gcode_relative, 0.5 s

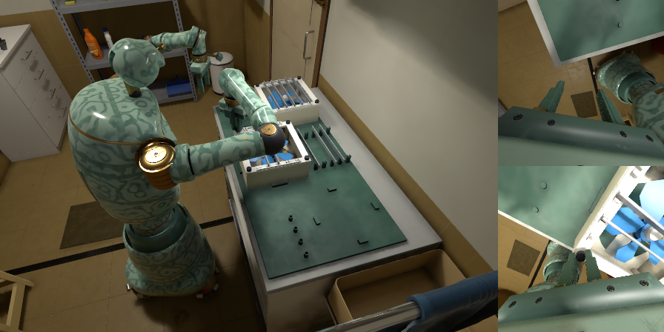R 436 -42 952, 1 0 -100, 48 -88 1, 16. L 429 249 994, 0 0 -100, -69 -72 0, 60. Base. Camera 75 -841 1659, 31 61 -73, 87 -49 -4

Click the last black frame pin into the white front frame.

T1 G91 G1 X-0.1 Y0.0 Z-8.8 A0.0 B0.0 C0.0 S0.5
